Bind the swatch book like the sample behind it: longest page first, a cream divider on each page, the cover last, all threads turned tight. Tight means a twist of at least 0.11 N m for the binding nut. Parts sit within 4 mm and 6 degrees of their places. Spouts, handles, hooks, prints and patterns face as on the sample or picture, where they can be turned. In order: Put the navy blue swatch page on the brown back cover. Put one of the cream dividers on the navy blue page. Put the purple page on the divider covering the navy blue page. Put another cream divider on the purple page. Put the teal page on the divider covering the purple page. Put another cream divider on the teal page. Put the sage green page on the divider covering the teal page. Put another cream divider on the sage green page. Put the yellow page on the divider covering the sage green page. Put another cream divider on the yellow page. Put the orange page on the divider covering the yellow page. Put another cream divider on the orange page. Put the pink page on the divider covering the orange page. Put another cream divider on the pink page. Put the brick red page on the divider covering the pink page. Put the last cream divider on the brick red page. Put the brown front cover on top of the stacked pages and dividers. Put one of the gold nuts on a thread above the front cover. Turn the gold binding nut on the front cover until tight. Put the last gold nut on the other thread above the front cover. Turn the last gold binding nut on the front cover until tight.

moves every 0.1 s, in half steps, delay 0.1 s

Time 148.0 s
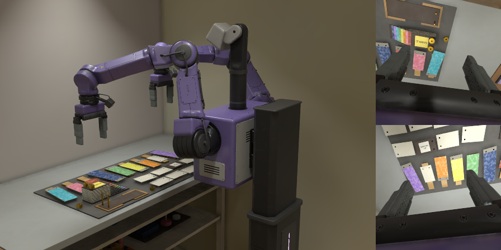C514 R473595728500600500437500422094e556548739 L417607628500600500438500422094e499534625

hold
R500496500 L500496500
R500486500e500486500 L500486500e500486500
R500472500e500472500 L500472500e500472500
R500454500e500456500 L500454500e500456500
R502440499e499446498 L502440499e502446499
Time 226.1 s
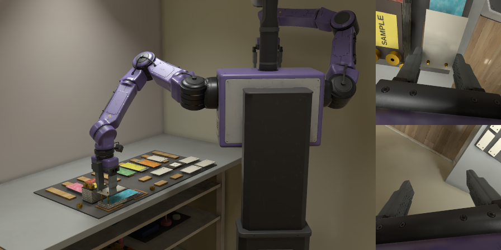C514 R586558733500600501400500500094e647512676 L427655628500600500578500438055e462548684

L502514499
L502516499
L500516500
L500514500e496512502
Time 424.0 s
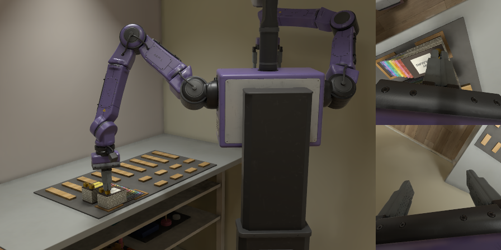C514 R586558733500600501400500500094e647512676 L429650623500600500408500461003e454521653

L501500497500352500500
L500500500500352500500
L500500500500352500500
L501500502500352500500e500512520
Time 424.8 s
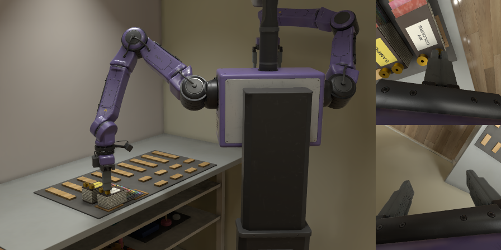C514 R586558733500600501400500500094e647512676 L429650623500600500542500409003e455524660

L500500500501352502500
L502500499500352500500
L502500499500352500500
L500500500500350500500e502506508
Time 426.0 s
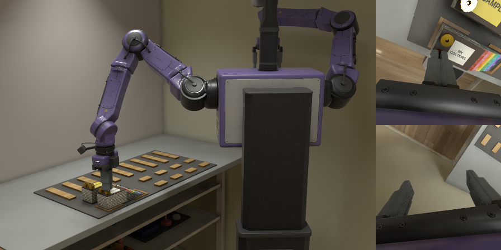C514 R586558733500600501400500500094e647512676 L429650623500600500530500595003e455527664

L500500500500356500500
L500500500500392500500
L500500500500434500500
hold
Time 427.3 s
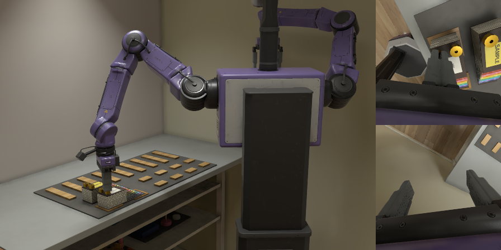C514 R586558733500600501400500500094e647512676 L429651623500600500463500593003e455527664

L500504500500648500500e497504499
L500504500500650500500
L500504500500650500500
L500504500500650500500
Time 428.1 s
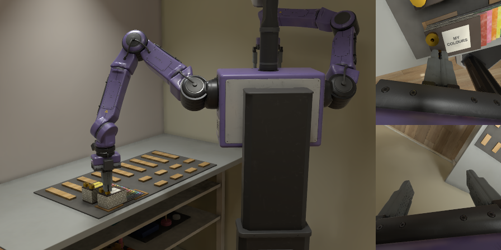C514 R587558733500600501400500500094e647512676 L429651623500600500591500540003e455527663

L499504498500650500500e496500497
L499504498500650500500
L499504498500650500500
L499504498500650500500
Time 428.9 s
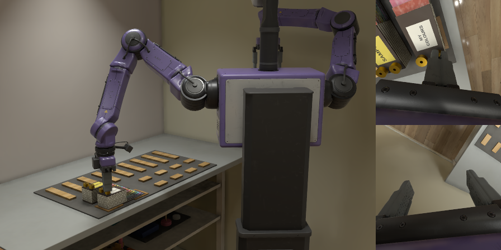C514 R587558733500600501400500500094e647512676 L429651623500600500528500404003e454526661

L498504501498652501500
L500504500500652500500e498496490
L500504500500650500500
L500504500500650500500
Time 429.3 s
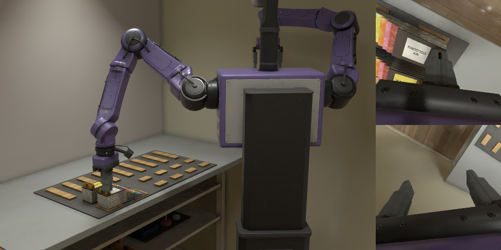C514 R587558733500600501400500500094e647512676 L429651623500600500459500409003e454525660

L500504500500650500500
L500504500500650500500e495494485
L500504500500650500500
L500504500500646500500
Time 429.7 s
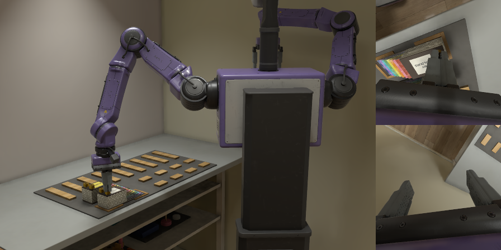C514 R586558733500600501400500500094e647512676 L429651623500600500403500475003e454524658

L500502500500622500500e495486469
L500502500500594500500e492472426
L500502500500572500500
L500502500500560500500
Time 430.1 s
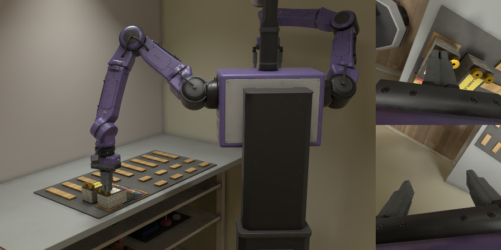C514 R586558733500600501400500500094e647512676 L429651623500600500410500543003e453522653

L498502501500556500500
L498500501500546500500
L498494501500530500500
L500492500500492500500
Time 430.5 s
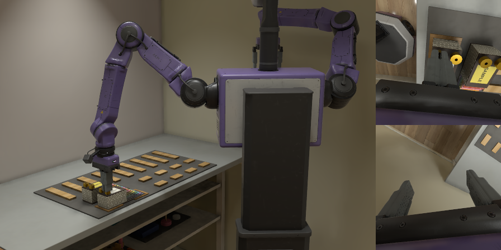C514 R586558733500600501400500500094e647512676 L429651623500600500427500568003e453518640

L500492500500440500500
L502494499500394500500
L502498499500366500500e503512554
L500500500500356500500e503524582
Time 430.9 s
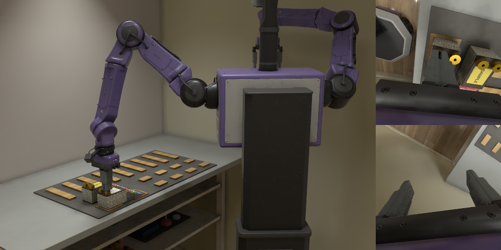C514 R586558733500600501400500500094e647512676 L429650623500600500420500560003e453517641

L500500500500354500500e504530584
L498500501500352500500
L499500503501352502500
L500500500501352502500e503516534
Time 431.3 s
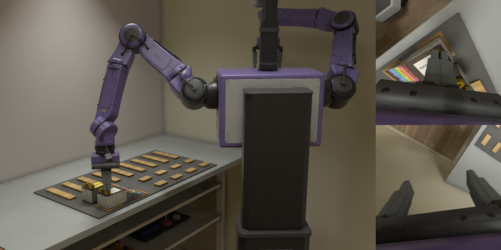C514 R586558733500600501400500500094e647512676 L429650623500600500402500478003e454521652

L502500499500352500500
L501500497500352500500
L500500500500352500500
L498500501500352500500
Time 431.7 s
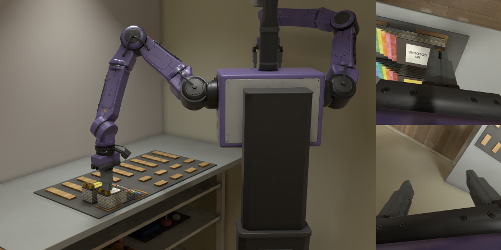C514 R586558733500600501400500500094e647512676 L429650623500600500448500415003e455523657

L500500500500352500500e501510517
L500500500500350500500
L500500500501350502500
L500502500501350502500e501510513
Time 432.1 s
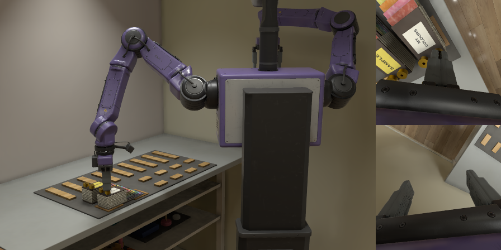C514 R586558733500600501400500500094e647512676 L429650623500600500525499403003e455524660

L500502500501350502500
L502500499502352499500
L500500500502352499500
L500500500500352500500
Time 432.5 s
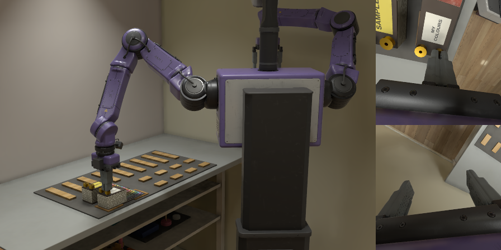C514 R586558733500600501400500500094e647512676 L429651623500600500587500451003e455526662

L500500500500350500500e501506511
L500500500500350500500
L500500500500350500500
L500500500500352500500
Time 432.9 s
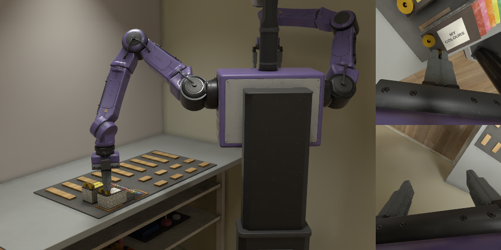C514 R586558733500600501400500500094e647512676 L429650623500600500596500528003e455526663

L502500499500352500500e501504506
L502500499500352500500
L502500499500352500500
L500500500500352500500
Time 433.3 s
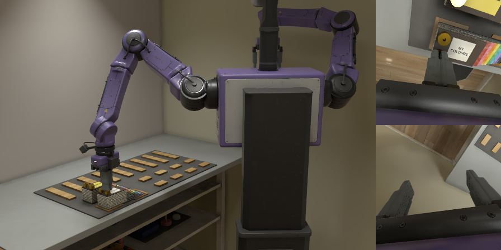C514 R586558733500600501400500500094e647512676 L429651623500600500547500588003e455527663

L500500500500350500500e503504505
L500500500500374500500
L500500500500416500500
hold
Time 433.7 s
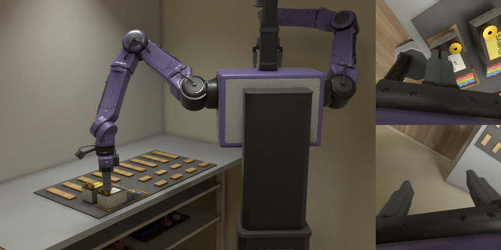C514 R586558733500600501400500500094e647512676 L429651623500600500471500596003e455527664

hold
hold
hold
hold
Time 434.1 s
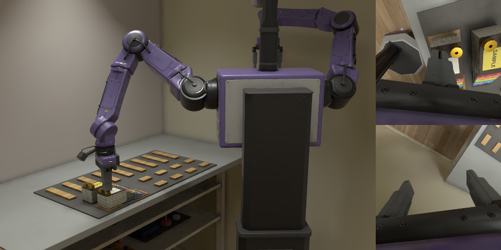C514 R586558733500600501400500500094e647512676 L429651623500600500454500589003e455527664

L500504500
L500506500500508500500
L500508500500546500500
L500506500500590500500
L500504500500628500500e497502499
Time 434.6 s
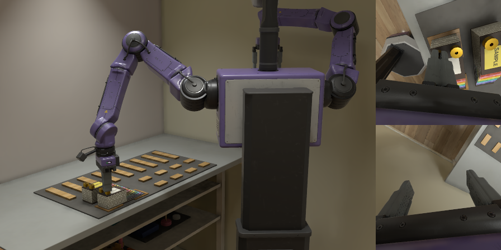C514 R586558733500600501400500500094e647512676 L429651623500600500464500593003e455528664

L500504500500646500500
L500504500500652500500
L500504500500654500500e499500498
L500504500500654500500
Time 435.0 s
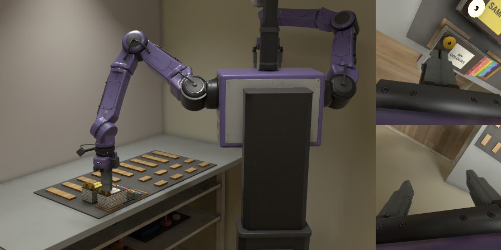C514 R587558733500600501400500500094e647512676 L429651623500600500537500593003e455528663

L500504500500656500500
L500504500500656500500e497500499
L500504500500656500500
L499504498500654500500
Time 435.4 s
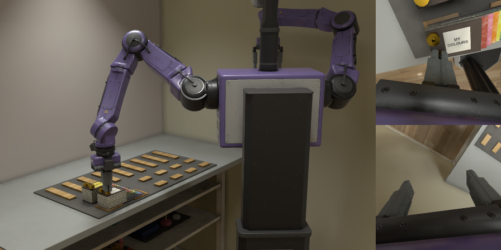C514 R587558733500600501400500500094e647512676 L429651623500600500594500535003e455527663

L499504498500654500500
L499504498500654500500e498500496
L499502498500656500500
L499502498500656500500
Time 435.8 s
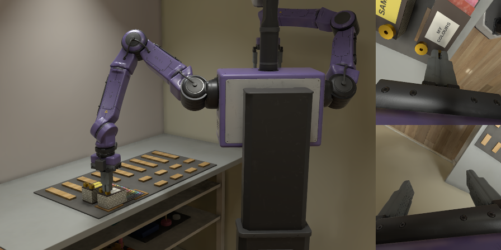C514 R587558733500600501400500500094e647512676 L429651623500600500590500456003e454527662

L497504499500656500500
L497504499500654500500e497496493
L498502501500646500500
L498498501500608500500
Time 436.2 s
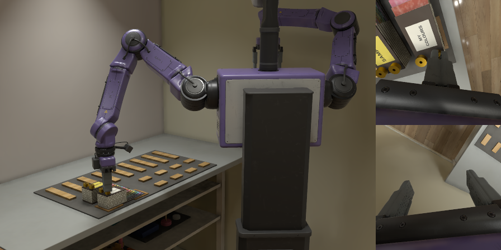C514 R587558733500600501400500500094e647512676 L429651623500600500528500404003e454526661

L498492501500564500524
hold
L500492500
hold
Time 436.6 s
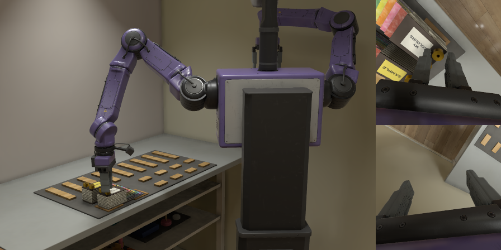C514 R586558733500600501400500500094e647512676 L428651623500600500491500400027e455525661

hold
L500506500
L500512500
L500514500
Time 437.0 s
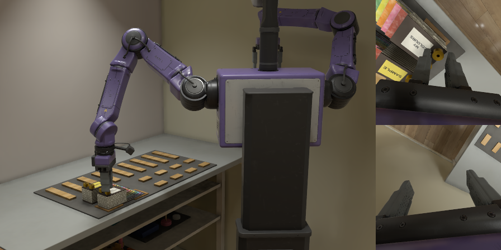C514 R586558733500600501400500500094e647512676 L429651623500600500490500400027e455525661

L500510500
hold
hold
hold
L500500500500500500482
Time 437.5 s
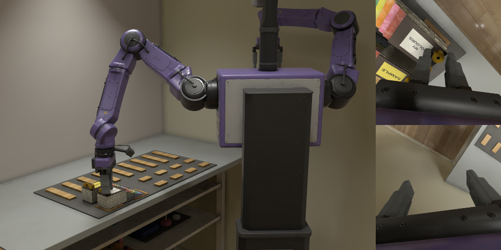C514 R586558733500600501400500500094e647512676 L429652623500600500490500400027e454526660

hold
hold
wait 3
L500502500500516500500
L500504500500530500500
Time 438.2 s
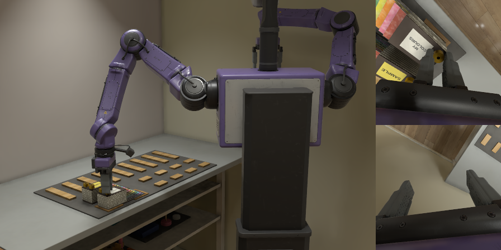C514 R586558733500600501400500500094e647512676 L429652623500600500490500400019e454526660

L500506500500544500500e497502499
L500506500500550500500
L500506500500552500500
L500504500500552500500
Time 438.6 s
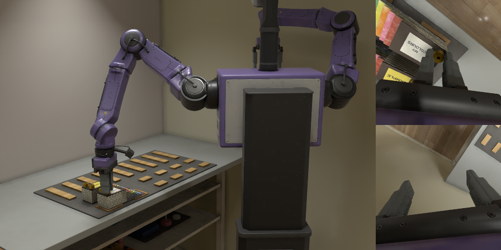C514 R587558733500600501400500500094e647512676 L429652623500600500473500404019e454526660

L500504500500552500500
L502504499500550500500
L502504499500538500500
hold
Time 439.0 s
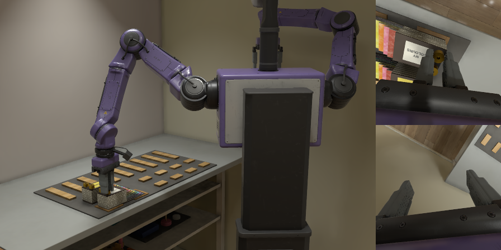C514 R586558733500600501400500500094e647512676 L429652623500600500448500415020e454526659

hold
hold
hold
hold
